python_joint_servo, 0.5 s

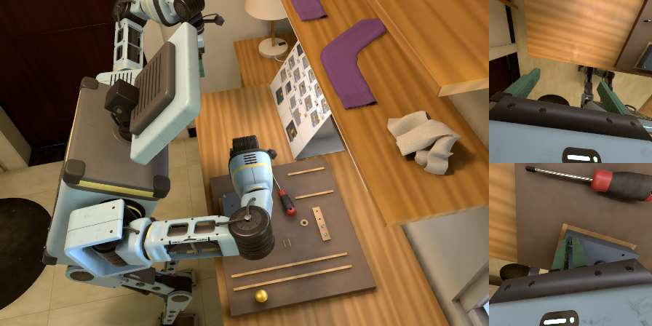R joints 129 15 -101 108 -85 79 -121, 420 -4 72, 0 0 -100, 54 -84 0, 9. L joints 28 111 40 122 129 -107 46, 317 364 324, 0 0 -100, 0 -100 0, 110. Torso joints 360. Base. Camera 383 -764 1152, 2 63 -78, 99 -13 -7
right.servo_j([2.250, 0.256, -1.759, 1.878, -1.479, 1.383, -2.117])
right.gripper.move(0.009)
left.servo_j([0.492, 1.929, 0.694, 2.137, 2.251, -1.867, 0.808])
left.gripper.move(0.110)
torso.move(0.360)
base.move(0.000, 0.000, 0.000)

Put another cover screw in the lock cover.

right.servo_j([2.281, 0.262, -1.739, 1.878, -1.441, 1.402, -2.117])
right.gripper.move(0.017)
